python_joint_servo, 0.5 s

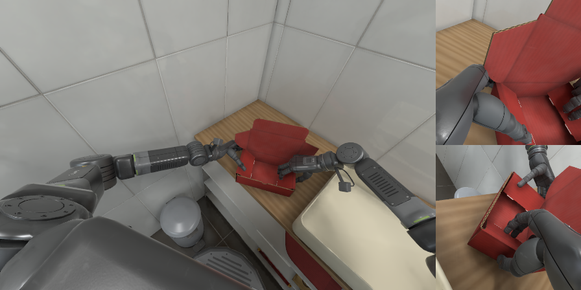R joints 52 33 -65 72 100 -65 -72, 476 -114 843, -1 9 -100, -7 99 9, 41, tips 15 27 124, 24 83 125, 6 84 125, -10 40 66, -22 39 59. L joints 34 43 -64 92 47 -12 73, 495 79 859, 6 -84 -54, -100 -8 2, 96, tips 21 10 123, 21 -97 126, 4 -106 125, -12 -107 122, -28 -105 102. Torso joints 361. Base. Head 22 50. Camera 65 29 1449, 59 24 -77, 38 -93 0
right.servo_j([0.915, 0.579, -1.127, 1.262, 1.741, -1.131, -1.251])
right.gripper.move(0.041)
right.move_thumb(0.015, 0.027, 0.124)
right.move_index(0.024, 0.083, 0.125)
right.move_middle(0.006, 0.084, 0.125)
right.move_ring(-0.010, 0.040, 0.066)
right.move_little(-0.022, 0.039, 0.059)
left.servo_j([0.597, 0.753, -1.114, 1.608, 0.826, -0.214, 1.277])
left.gripper.move(0.096)
left.move_thumb(0.021, 0.010, 0.123)
left.move_index(0.021, -0.097, 0.126)
left.move_middle(0.004, -0.106, 0.125)
left.move_ring(-0.012, -0.107, 0.122)
left.move_little(-0.028, -0.105, 0.102)
torso.move(0.361)
base.move(0.000, 0.000, 0.000)
head.move(0.385, 0.874)

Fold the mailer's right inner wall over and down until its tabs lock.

right.servo_j([0.949, 0.581, -1.180, 1.274, 1.709, -1.121, -1.206])
right.gripper.move(0.037)
right.move_thumb(0.015, 0.031, 0.124)
right.move_index(0.024, 0.081, 0.125)
left.servo_j([0.596, 0.749, -1.117, 1.595, 0.819, -0.209, 1.270])
left.gripper.move(0.093)
left.move_thumb(0.014, 0.008, 0.123)
left.move_index(0.021, -0.095, 0.127)
head.move(0.387, 0.874)
